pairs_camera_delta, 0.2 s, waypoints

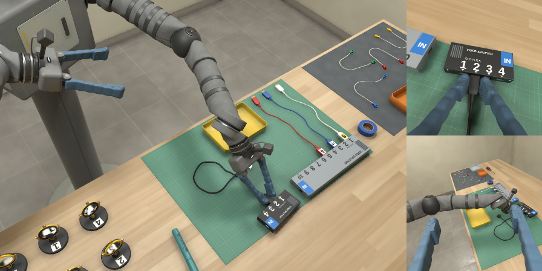R -217 -149 890, 84 -4 53, 39 73 -56, 124. L 189 180 1131, 47 85 26, -70 53 -48, 18. Camera 1013, 2 -63 -78

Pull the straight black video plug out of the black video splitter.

R: position x=+0 y=+0 z=+0 | L: position x=-1 y=+0 z=+1 rotation rx=+0.5 ry=-0.1 rz=+0.1 grip=-18
